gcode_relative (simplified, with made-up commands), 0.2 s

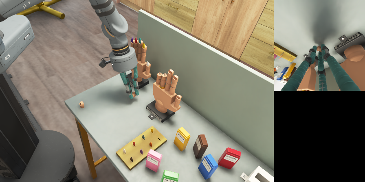R 564 88 42, 26 -13 -96, -64 72 -27, 20. Base. Camera 625 -529 682, -5 70 -71, 99 11 4

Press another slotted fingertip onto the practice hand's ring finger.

G91 G1 X1.5 Y-11.4 Z1.1 A-8.7 B-2.4 C8.9 S12.6
